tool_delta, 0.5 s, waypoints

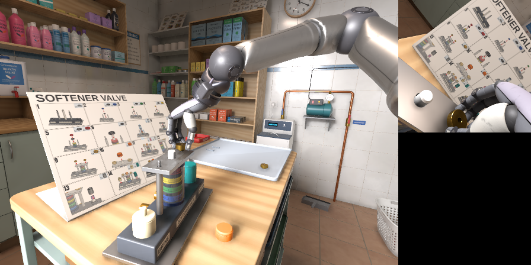R -37 117 440, 1 100 -1, -87 1 49, 18, tips 13 25 105, 18 57 105, 3 54 104, -11 49 102. Base. Camera 271, 0 19 98, 100 -3 0

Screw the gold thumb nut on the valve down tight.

R500502499499500638485t503515495i499490498m500496499r500501500 B500500500
